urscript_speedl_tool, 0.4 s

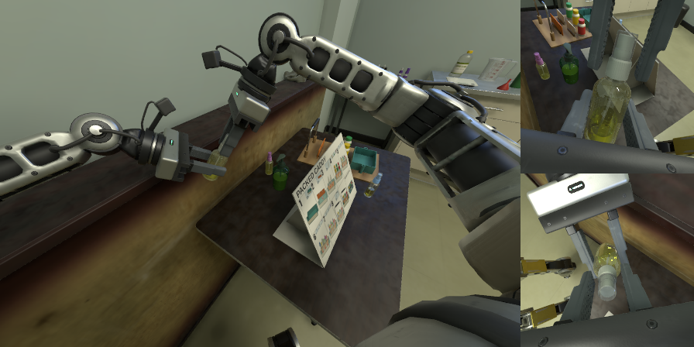R -76 203 324, -51 85 -13, -23 1 97, 34. L -98 252 319, 80 52 29, 31 5 -95, 38. Base. Head -19 41. Camera 527, 0 66 75, 100 0 0

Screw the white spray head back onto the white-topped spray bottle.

speedl(in_tool([0.001, 0.000, -0.001, -0.01, 0.00, -1.74]), a=5) # right
rq_move(177) # right
speedl(in_tool([0.000, 0.000, 0.000, 0.00, 0.00, 0.00]), a=5) # left
rq_move(255) # left
set_base([0.000, 0.000, 0.000])
set_head([0.00, 0.00])
